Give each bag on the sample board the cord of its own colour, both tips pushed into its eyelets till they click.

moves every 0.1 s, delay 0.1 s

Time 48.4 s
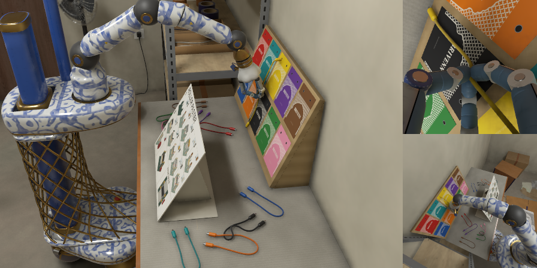C534 R555694602538592504592462512000t500494642i507505642m494503642e455608597

R493525499t500503498i490494495m508495496
R495525499t500503498i492494496m506496497
R495517500t500503499i494496498m504499499
R494515500t500501500i497498499m501501500
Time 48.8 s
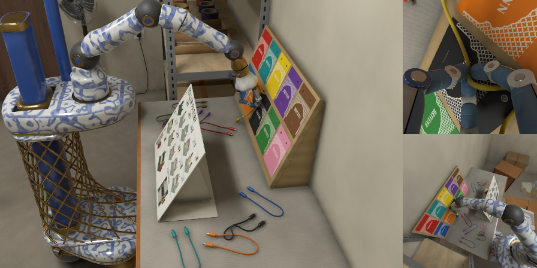C534 R552704602537593504592463512001t500491644i508505644m494502643e456610596

R495516500t500500501i498499500m500502501
R495517499i499499500m499502501
R495517499t500500501i500499500m498502501
R495517499m498501501
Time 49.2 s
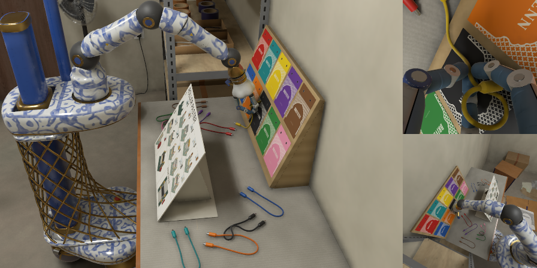C534 R550712602537593504592463512003t500490646i509505645m493504644e457611596

R495516500i500500501m498501501
R495515500
R495513499m499501501
R496511499
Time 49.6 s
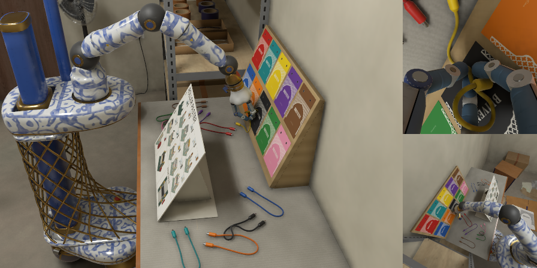C534 R548719602537593504592463512005t500489646i510506646m491505645e458613595

R497509500
R498507500
hold
hold
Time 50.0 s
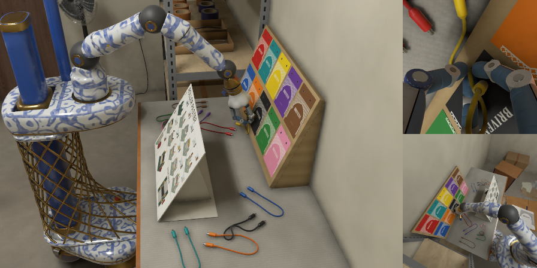C534 R547722601537593504592463512006t500489646i510506646m491506646e459615595

hold
hold
hold
R499500500
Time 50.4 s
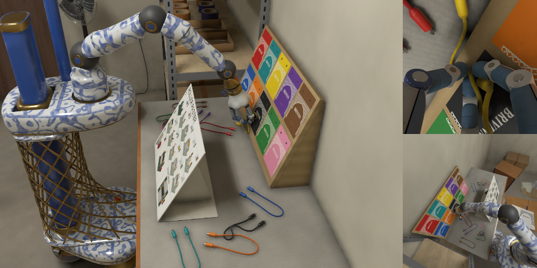C534 R547722601537593504592463512006t500489646i510506646m491506646e459615595

hold
hold
hold
hold
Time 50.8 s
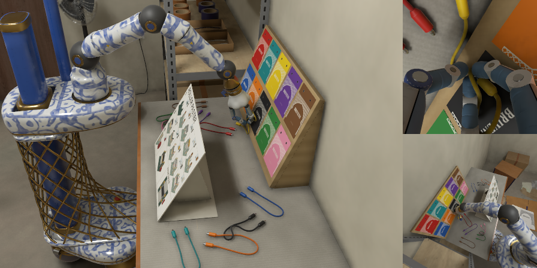C534 R546722601537593504592463512006t500489646i510506646m491506646e459615595

hold
hold
hold
hold
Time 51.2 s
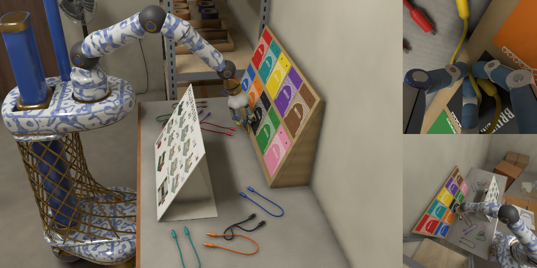C534 R546722601537593504592463512006t500489646i510506646m491506646e459615595

hold
hold
hold
R501499500t500499500
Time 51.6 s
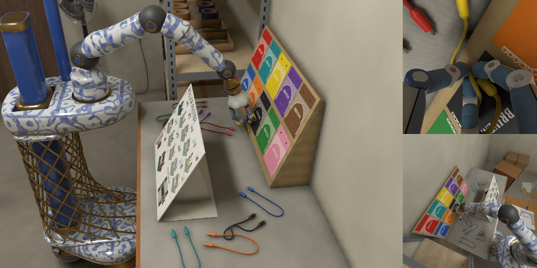C534 R546722601537593504592463512006t500489646i510506646m491506646e459615595

R501499500501499500500t500498500i501501500m498501501
R502500501t500496500i503502500m496502501
R503501501t500495500i504502500m495503501
R502501501i504502500
